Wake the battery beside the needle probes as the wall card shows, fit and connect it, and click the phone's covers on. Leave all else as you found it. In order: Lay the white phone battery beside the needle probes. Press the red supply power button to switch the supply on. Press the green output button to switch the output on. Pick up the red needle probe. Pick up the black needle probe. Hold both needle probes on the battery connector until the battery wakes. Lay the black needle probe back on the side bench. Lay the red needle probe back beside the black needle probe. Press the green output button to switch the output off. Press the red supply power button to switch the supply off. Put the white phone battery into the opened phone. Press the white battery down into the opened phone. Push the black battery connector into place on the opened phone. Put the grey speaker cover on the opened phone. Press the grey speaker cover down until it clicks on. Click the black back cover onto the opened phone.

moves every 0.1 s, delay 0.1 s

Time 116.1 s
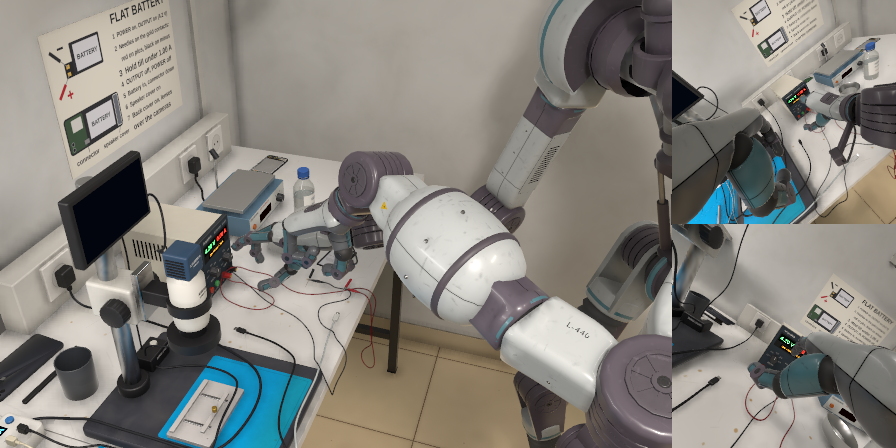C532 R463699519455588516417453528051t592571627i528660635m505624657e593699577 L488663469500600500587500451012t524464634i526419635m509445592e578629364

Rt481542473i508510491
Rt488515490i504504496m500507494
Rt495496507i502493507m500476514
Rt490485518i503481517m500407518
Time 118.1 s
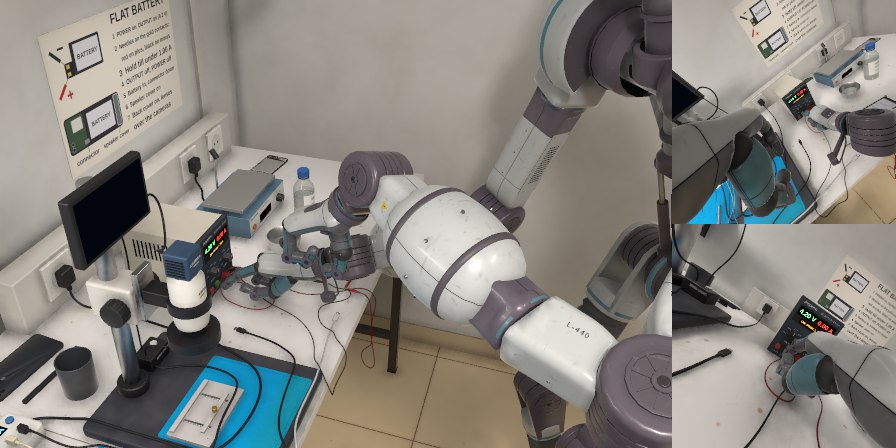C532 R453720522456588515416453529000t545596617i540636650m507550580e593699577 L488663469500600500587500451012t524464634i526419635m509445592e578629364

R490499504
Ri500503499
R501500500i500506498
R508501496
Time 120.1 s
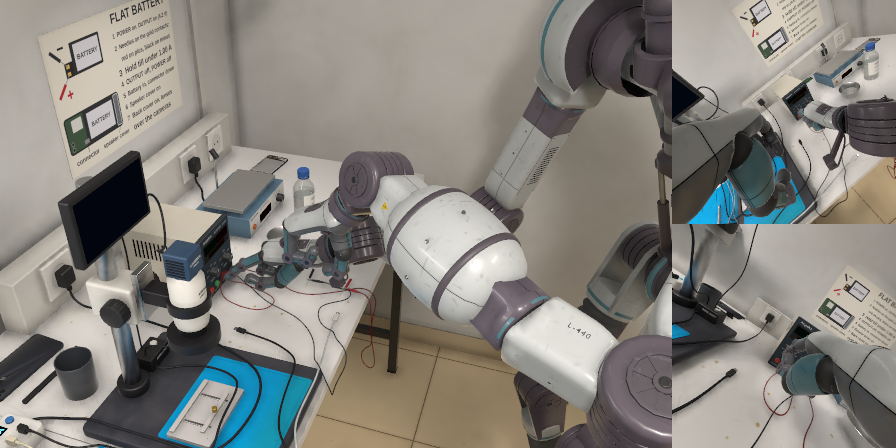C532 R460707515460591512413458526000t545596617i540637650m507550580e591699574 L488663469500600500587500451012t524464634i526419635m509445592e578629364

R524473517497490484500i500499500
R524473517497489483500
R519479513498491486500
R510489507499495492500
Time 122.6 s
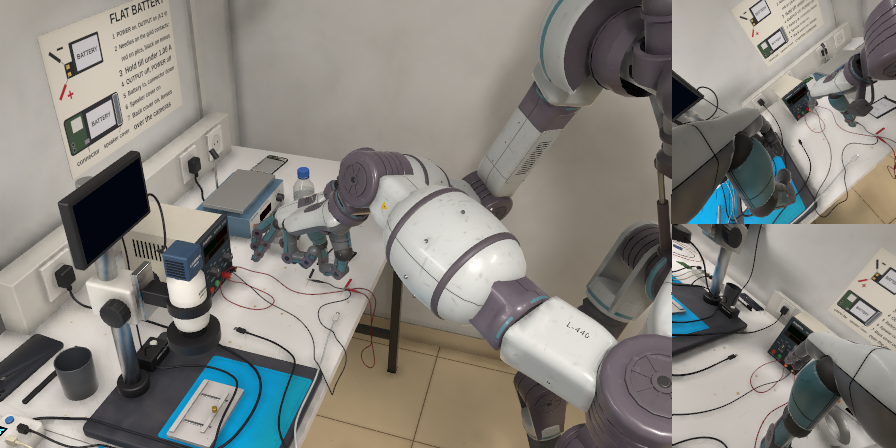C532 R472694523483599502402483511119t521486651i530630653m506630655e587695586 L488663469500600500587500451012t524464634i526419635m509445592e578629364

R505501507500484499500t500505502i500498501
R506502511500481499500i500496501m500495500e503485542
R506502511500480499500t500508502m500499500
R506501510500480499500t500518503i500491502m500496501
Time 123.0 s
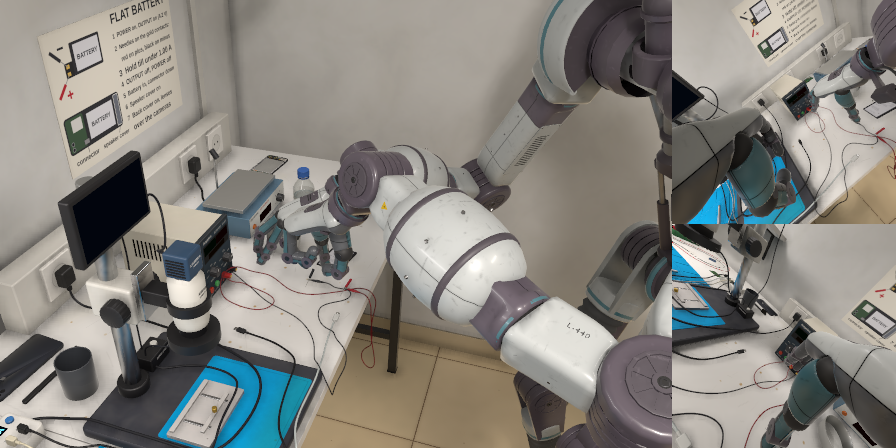C532 R474695525484599500402484490114t521491653i529624655m506627654e588692597 L488663469500600500587500451012t524464634i526419635m509445592e578629364

R506502509500480498500t500501500i500503499m500497500
R506502509500480498500t500498499i500504498m500496500
R505501510500481499500t500496498i501505497m500496499
R505501511499481499500i501499498m500495500
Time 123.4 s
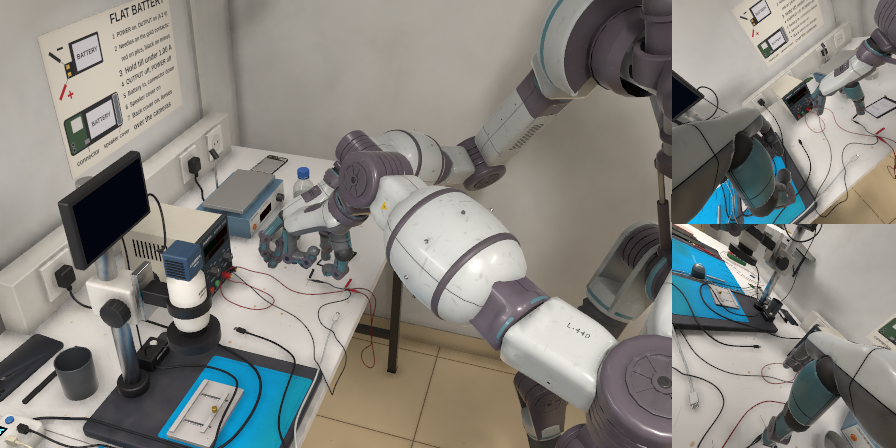C532 R477696529486599497409486462104t521496654i529619657m506623655e588684613 L488663469500600500587500451012t524464634i526419635m509445592e578629364

R505502510499480498500t500502499i500496498m500495500
R505502510500480498500t500504500i500499499m500495500
R505502509500480498500t500505500i500497500m500495500
R506502509500480498500t500505500i500495500m500495500
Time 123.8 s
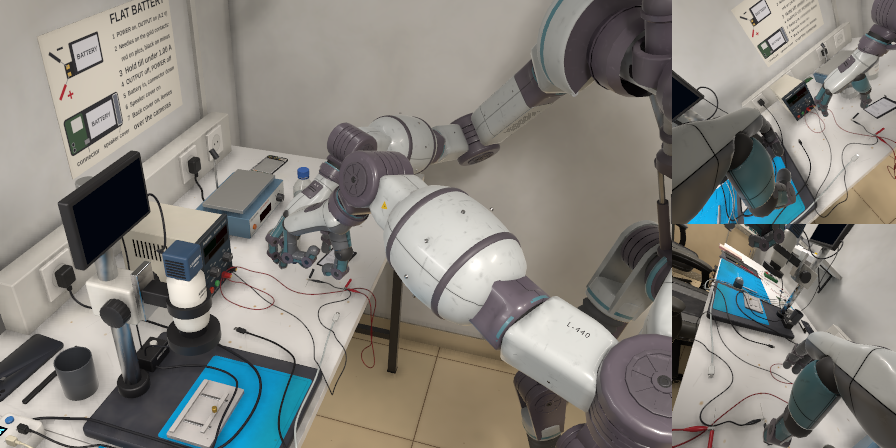C532 R479696533489599495423488438096t522500653i530617655m506616654e586673627 L488663469500600500587500451012t524464634i526419635m509445592e578629364

R505502510500480498500t500507501m500498500
R505501510500481498500t500501500i500499500m500499500
R505501510500481498500t500502500i500498500m500496500
R505502509500480498500t500502499i500495500m500495500
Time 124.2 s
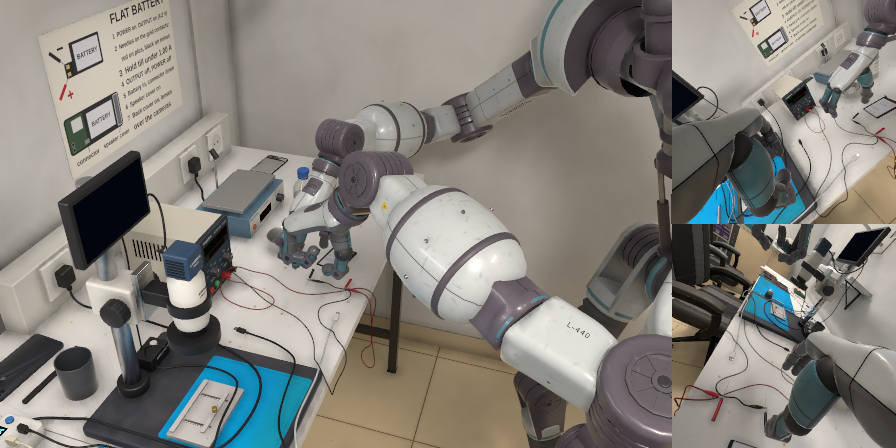C532 R481697536492599493440490420087t522505654i530612655m506613654e583662636 L488663469500600500587500451012t524464634i526419635m509445592e578629364

R505502509500480498500t500503500m500495500
R505502509500480498500t500504500i500495500m500495500e492491504
R505501509500481499500t500508500i500495500m500497500e491494501
R506502509501481499500t501520499i500488500m500494499e491495500
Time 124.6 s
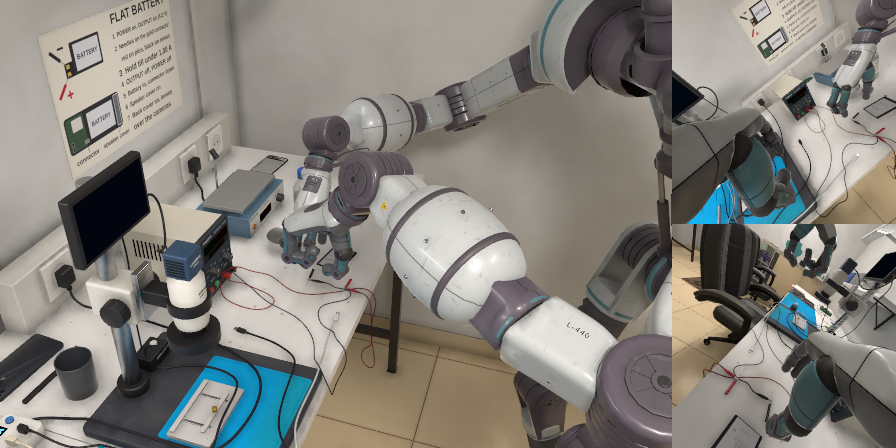C532 R484698540496600492469491405077t522509653i530606655m506606654e579656640 L488663469500600500587500451012t524464634i526419635m509445592e578629364

R506502509501480500500t499500500i500499500m500498500
R505501509501480500500t499496500i500502500
R505503509502480500500t499494500i500503500m500499501
R505502509502480500500t500498500i500501500m500499500
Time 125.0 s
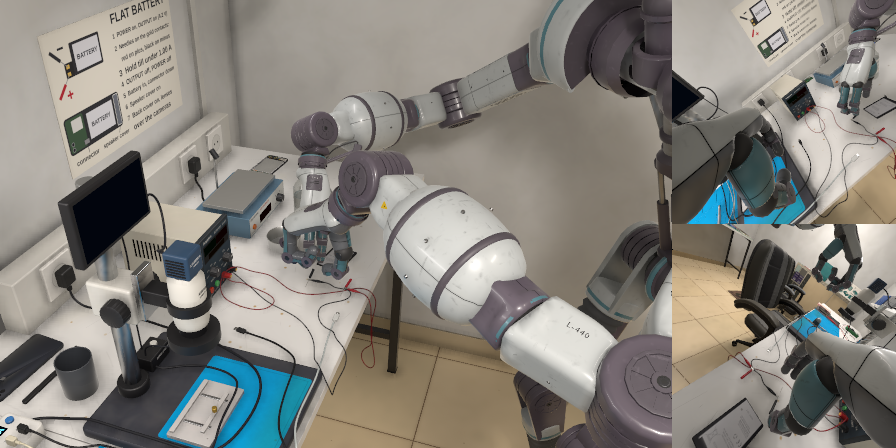C532 R487699544498600493497493400069t521514653i530603655m506604654e575654640 L488663469500600500587500451012t524464634i526419635m509445592e578629364

R506502508501481499500t500501500
R506502509502481499500t500499500i500499500
R506502509502480500500t500501500i500499500
R505502509502480500500
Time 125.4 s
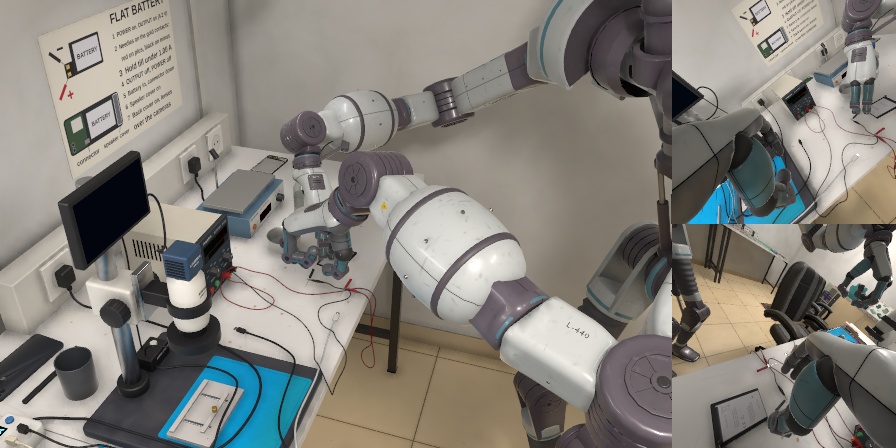C532 R489700547499600494525495403069t521514653i530603655m506602654e571653638 L488663469500600500587500451012t524464634i526419635m509445592e578629364

R506502508502480500500i500499500m500499500
R506502508502481500500t500504500i500498500
R506502508502481500500t500501500i500499500
R506502508502480500500t500504500i500497500m500499500
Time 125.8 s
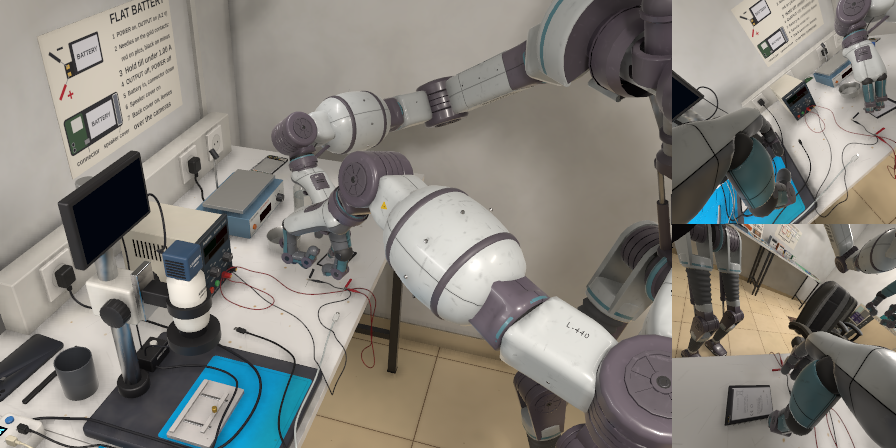C532 R492701551500600496551497414065t521516653i530601655m506602654e566652636 L488663469500600500587500451012t524464634i526419635m509445592e578629364

R506502508502480500500t500501500i500499500m500498500
R506502508502480500500t500503500i500498500m500499500
R506502509502481500500t500499500m500499500
R505502508502481500500t500499500m500499500e489493497
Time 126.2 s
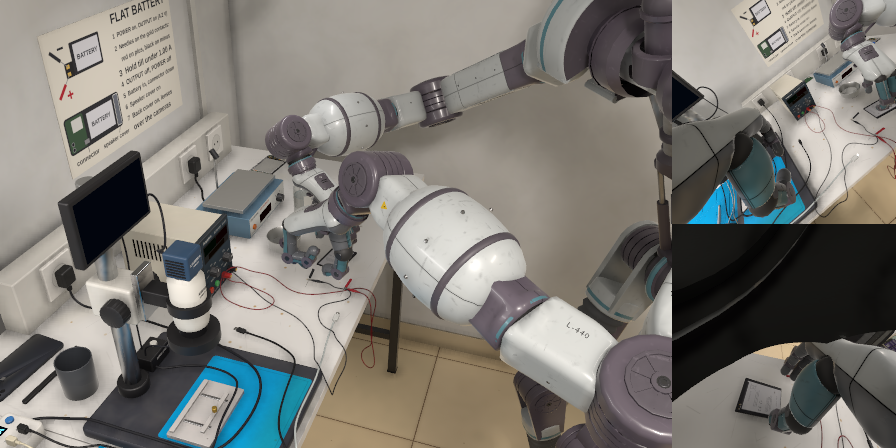C532 R495701555500600498574499433062t521518653i530599655m506600654e562651634 L488663469500600500587500451012t524464634i526419635m509445592e578629364

R505502508502482500500e487485501
R503500505501488500500e490486502
hold
hold
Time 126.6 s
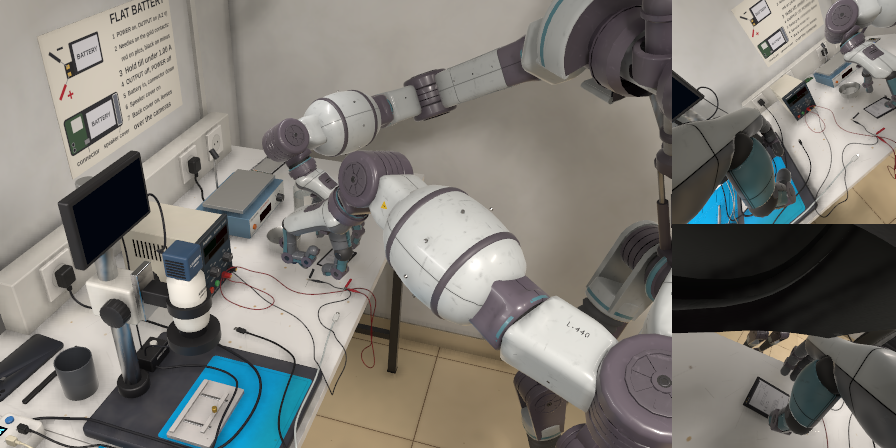C532 R496702557500600500586500450062t521517653i530599655m506600654e557646634 L488663469500600500587500451012t524464634i526419635m509445592e578629364

Ri500501500
R500500500
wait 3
R501514500
R502526500
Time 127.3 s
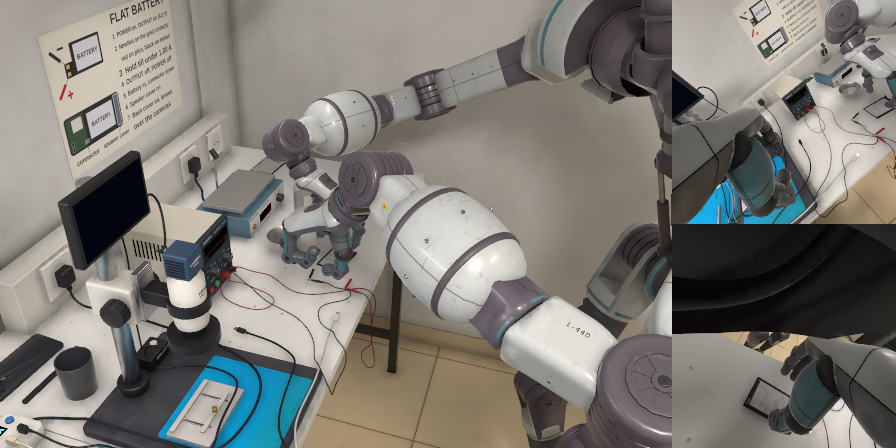C532 R496702557500600500586500450062t521517653i530599655m506600654e557646634 L488663469500600500587500451012t524464634i526419635m509445592e578629364

R502527500
R500518500501500500500
R500512499
R501510499
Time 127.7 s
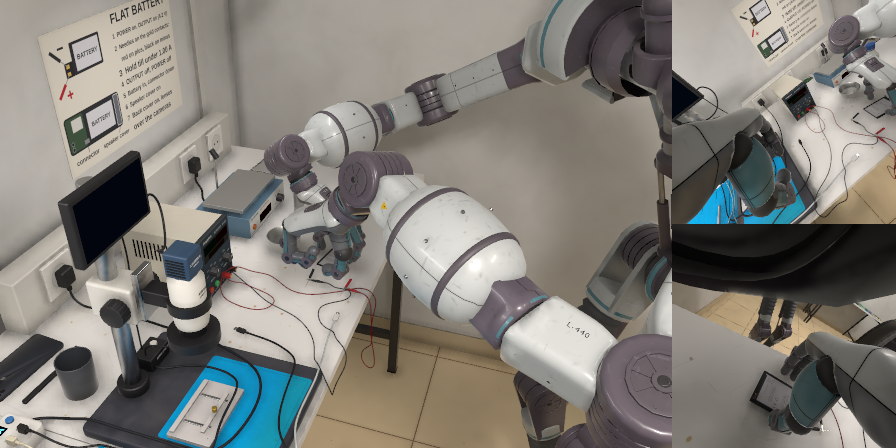C532 R497712557500600500586500450062t521517653i530599655m506600654e558649633 L488663469500600500587500451012t524464634i526419635m509445592e578629364

R500506500
hold
hold
hold
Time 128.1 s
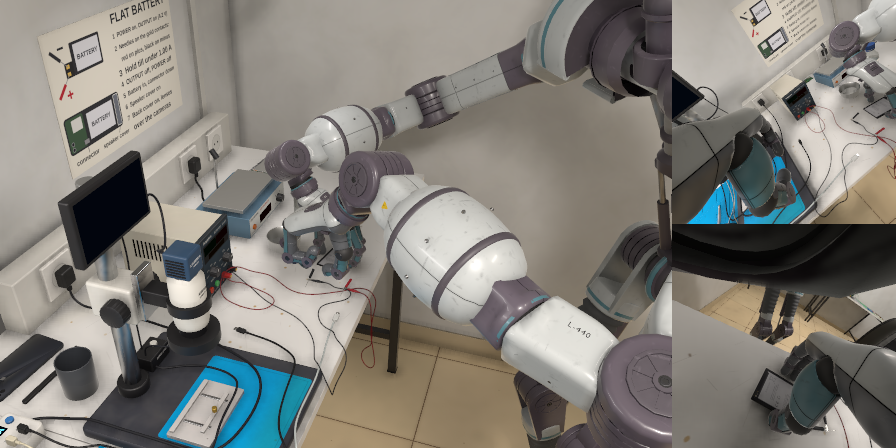C532 R497714557500600501586500450062t521517653i530599655m506600654e559650632 L488663469500600500587500451012t524464634i526419635m509445592e578629364

hold
R500501501
R500500501t500509499i500494499m500497499
Rt501518498i500488499m500494499
Rt502525496i500484498m500492499
Rm500492499
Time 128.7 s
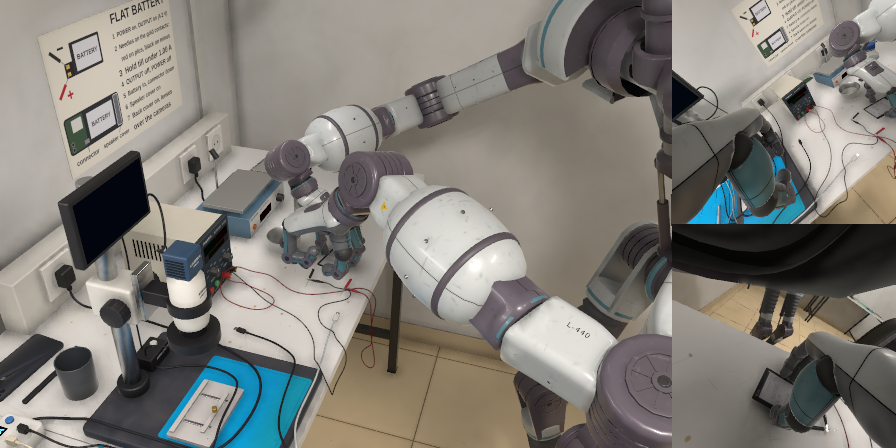C532 R497714557500600501586500450046t522527652i530592654m506595654e559650632 L488663469500600500587500451012t524464634i526419635m509445592e578629364

R500501500i500490499m500493500
Rt501514497m500493499
Rt501515497i500490498m500493499
R500500500t501516496i500490497
R500497500
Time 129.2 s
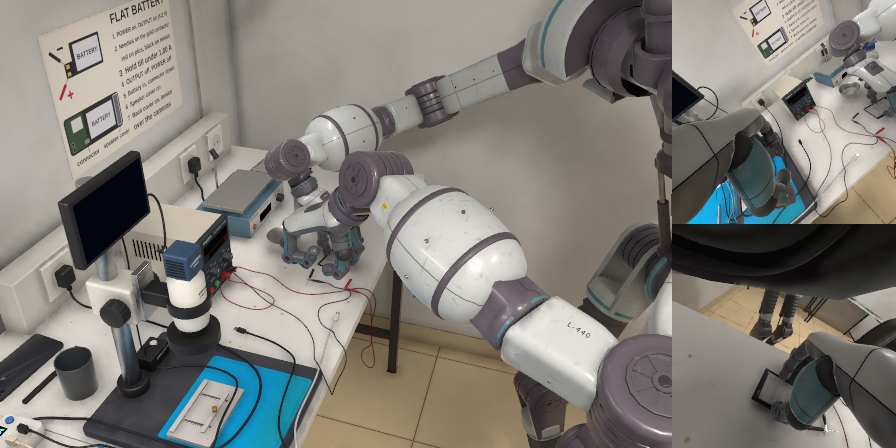C532 R497713557500600500586500450041t522530652i530589654m506593654e559650632 L488663469500600500587500451012t524464634i526419635m509445592e578629364

R499492500
R499486500
R500484500
R500485500
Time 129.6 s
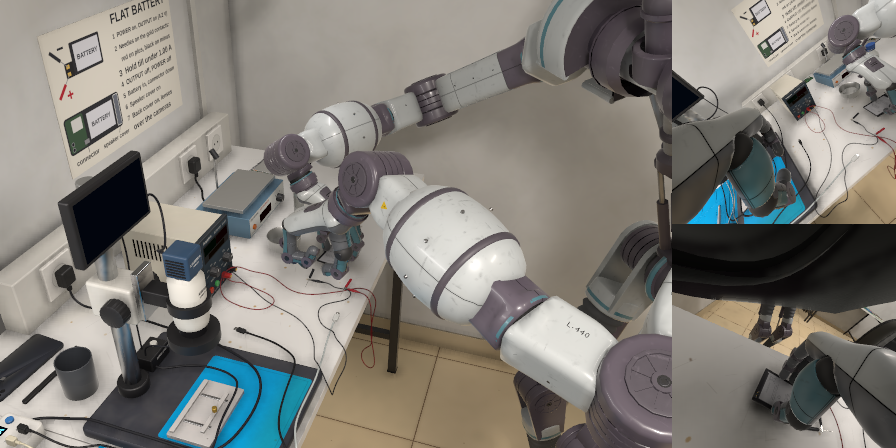C532 R497709557500600501586500450041t521530652i530589654m506593654e558649633 L488663469500600500587500451012t524464634i526419635m509445592e578629364

R500491500
hold
hold
hold
hold
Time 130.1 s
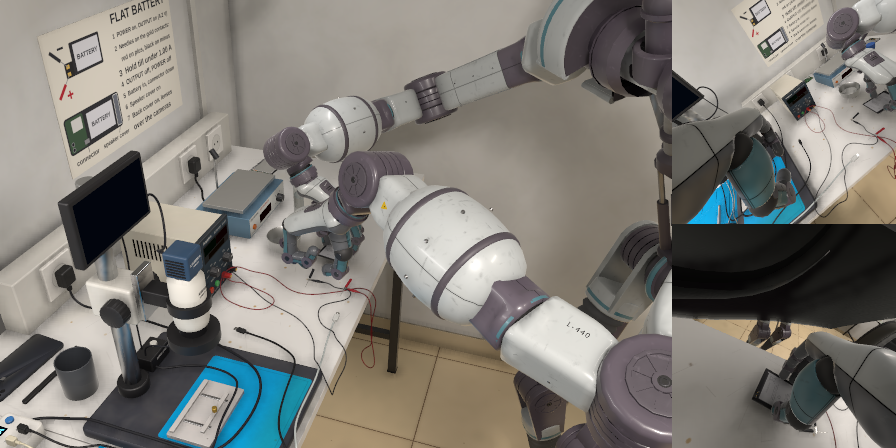C532 R497706557500600501586500450041t521530652i530589654m506593654e558648633 L488663469500600500587500451012t524464634i526419635m509445592e578629364

R501490501500502500500
R502481502500506500500
R502483502500512500500
R503492503500516500500
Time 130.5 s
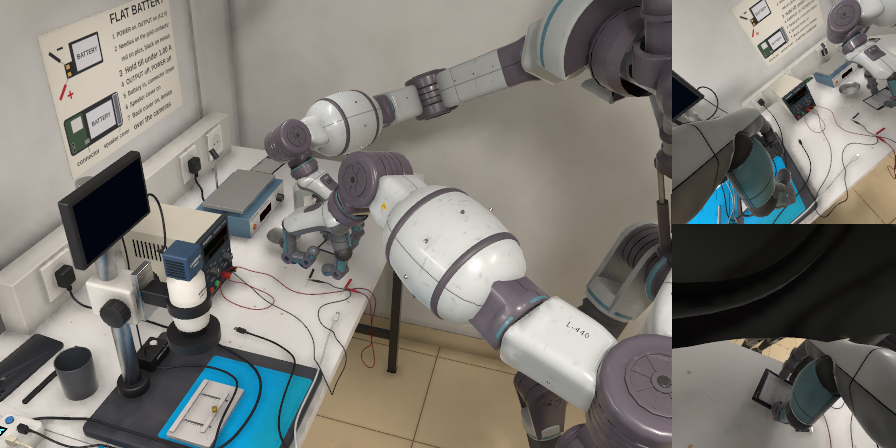C532 R497701558500600501583500444041t521530652i530589654m506593654e559646635 L488663469500600500587500451012t524464634i526419635m509445592e578629364

R503496503499518500500
R502496504499519500500
R502496503499519500500
R503496503500519500500
